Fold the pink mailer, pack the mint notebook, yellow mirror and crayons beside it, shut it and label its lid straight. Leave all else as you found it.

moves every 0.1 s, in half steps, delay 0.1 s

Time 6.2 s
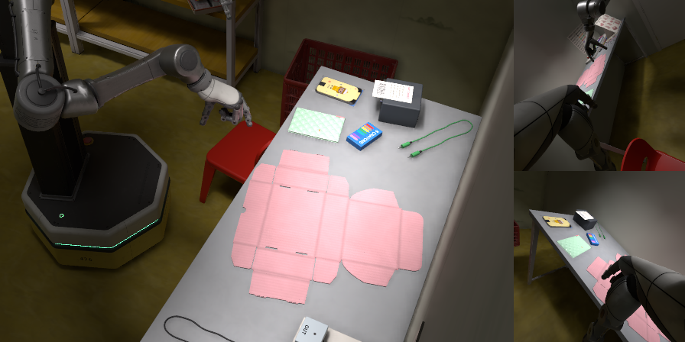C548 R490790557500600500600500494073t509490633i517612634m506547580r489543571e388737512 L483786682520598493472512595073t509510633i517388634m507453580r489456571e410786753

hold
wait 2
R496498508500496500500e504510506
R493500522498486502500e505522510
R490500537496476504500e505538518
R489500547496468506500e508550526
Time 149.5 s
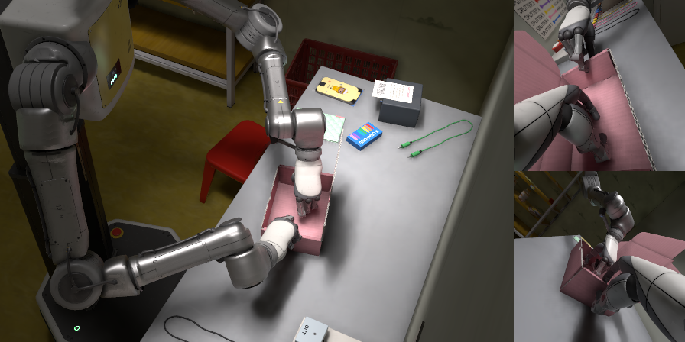C548 R530814476533589530539458582000t520551618i518581625m507548568r489547560e421779426 L539822513499598517490483598016t516473622i518428623m507453580r489456571e509754610

R504496509487502506500t500500499i500501501
R503496508487500506500t500501499i500501502 Li498489505
R503496508485500507500t500501499 Li498489506
R501498508485500507500i500499502
R501498508487502506500 Li498488506
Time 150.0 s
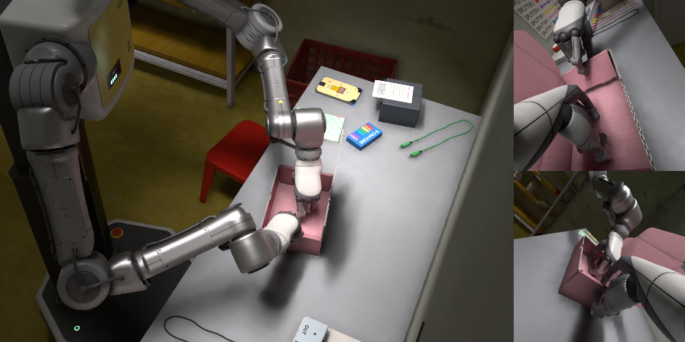C548 R531814477528594518541471586004t519547619i518585628m507548568r489547560e425778426 L539822513499599517490483598016t516473622i518428623m507453580r489456571e509754610

R501500508487502506500t501504498
R502504510485500507500
R502506510485500507500t501505498i500498500 Li497487506
R502506510487500506500t501506498
R502508512487500506500t499496503i498501500m500499512r500497511 Li497486506
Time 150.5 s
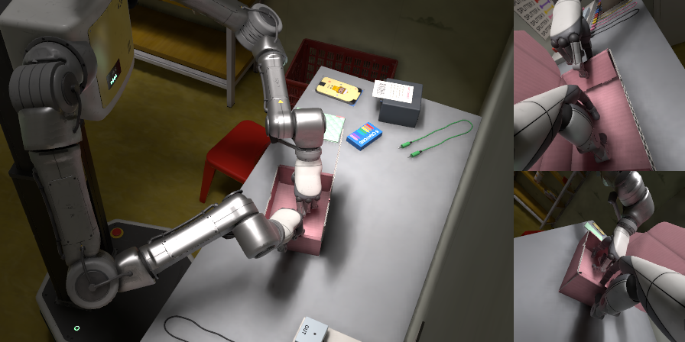C548 R531814477523597507543484589005t519545619i518584628m507548568r489547560e429777426 L539822513499598517490483598016t516473622i518428623m507453580r489456571e509754611

R502510512487500506500t499497502i499498499m500499511r500497510
R502510512487500506500t500501501i500495499m500500505r500499504
R501510508487500508500t500505499m500501498r500500497 Li497486506
R501510506491500506500t500505498i500497499m500500497 Li497486506
Rt500504499i500499500m500500497r500500497
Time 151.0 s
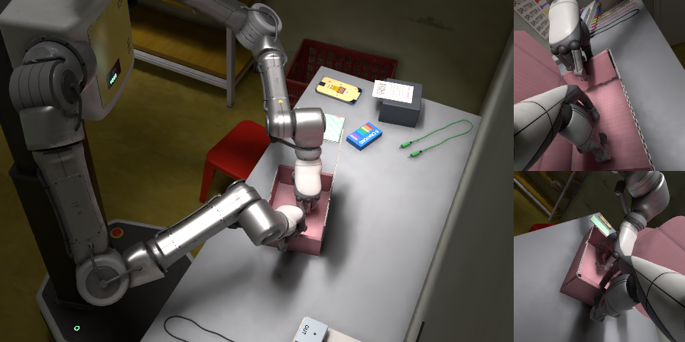C548 R531815478518598496544496590007t518541621i517582628m507547573r489544567e434776427 L539822513499599517490483598016t516473622i518427623m507453580r489456571e509754611

Rt500503499m500500497r500501497 Li497485506
Rr500501497
Rt500509497i500496499
R499504504502500500500t502517494i502486497r500501499
R498504502t502524489i503477493
